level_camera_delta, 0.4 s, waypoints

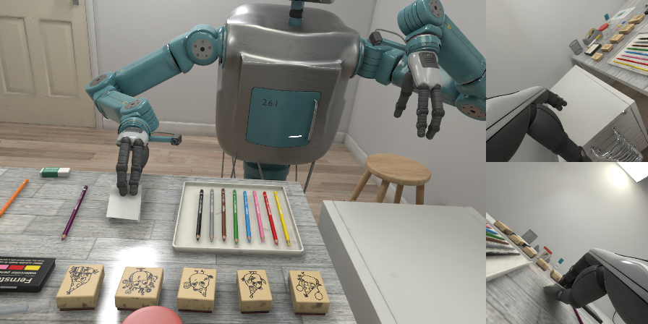R -174 341 578, 7 70 -71, 6 -71 -70, 2, tips 15 33 125, 21 49 125, 4 51 126. L 362 213 714, 0 100 0, -5 0 100, 96, tips 15 12 123, 21 -106 124, 4 -106 125. Camera 380, 4 42 91, 100 -9 0

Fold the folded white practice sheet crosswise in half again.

R500509509500500501498t501512496i499494497m501494498 L500500500
